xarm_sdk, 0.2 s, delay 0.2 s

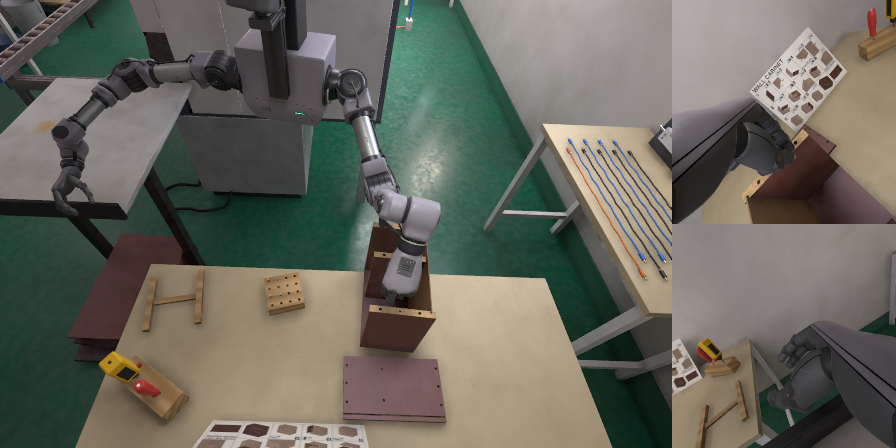R 501 -577 986, 41 77 -50, 88 -47 0, 42, tips 15 18 125, 23 76 126, 5 76 125, -13 76 122, -34 76 109. L 644 435 1085, 0 0 -100, -99 16 0, 0, tips 15 -39 124, 21 -52 126, 5 -53 125, -12 -42 56, -28 -40 50. Base. Camera 1047 360 1855, -60 -10 -79, -20 98 3
right.set_servo_cartesian([501.2, -577.2, 986.2, 179.6, -60.2, 62.3])
right.set_gripper_position(374)
right.move_thumb(14.8, 18.4, 124.6)
right.move_index(23.1, 75.8, 125.9)
right.move_middle(5.0, 75.5, 125.4)
right.move_ring(-13.3, 75.7, 122.0)
right.move_little(-34.2, 76.4, 109.4)
left.set_servo_cartesian([644.1, 435.3, 1085.2, -179.8, -0.2, -99.4])
left.set_gripper_position(0)
left.move_thumb(15.2, -39.4, 123.9)
left.move_index(20.8, -51.7, 125.7)
left.move_middle(5.0, -53.1, 125.3)
left.move_ring(-11.7, -42.4, 55.8)
left.move_little(-27.7, -40.1, 50.5)
base.move(0.0, 0.0, 0.0)

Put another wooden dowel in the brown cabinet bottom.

right.set_servo_cartesian([501.1, -577.1, 986.1, 179.6, -60.2, 62.3])
right.set_gripper_position(375)
right.move_thumb(14.9, 18.3, 124.2)
right.move_index(23.2, 75.8, 125.9)
right.move_middle(5.0, 75.4, 125.4)
right.move_ring(-13.5, 75.5, 122.0)
right.move_little(-34.6, 76.4, 109.5)
left.set_servo_cartesian([670.8, 423.3, 1076.1, -179.8, -0.2, -99.4])
left.move_thumb(16.2, -48.0, 120.9)
left.move_index(20.4, -47.0, 124.0)
left.move_middle(5.0, -48.7, 123.1)
left.move_ring(-11.6, -42.1, 56.2)
left.move_little(-27.3, -39.4, 51.0)
